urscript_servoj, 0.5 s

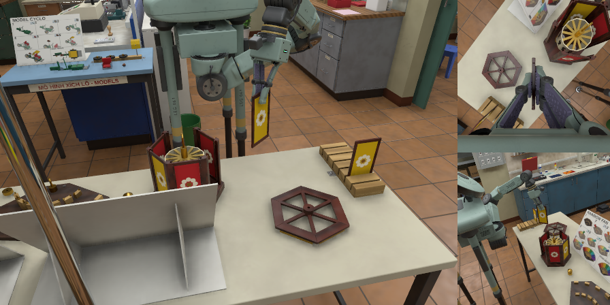R joints -84 113 53 110 50 94 10, 602 64 306, 21 -26 -94, -79 -61 -1, 4. Torso joints 600. Base. Camera 1348 -186 644, -82 18 -54, 23 97 -3
servoj([-1.4662, 1.9639, 0.9239, 1.9156, 0.8730, 1.6354, 0.1828])
rq_move(247)
set_torso([0.600])
set_base([0.000, 0.000, 0.0000])

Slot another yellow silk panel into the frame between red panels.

servoj([-1.1390, 2.0318, 0.8466, 1.9079, 0.9822, 1.6774, -0.4135])
rq_move(255)
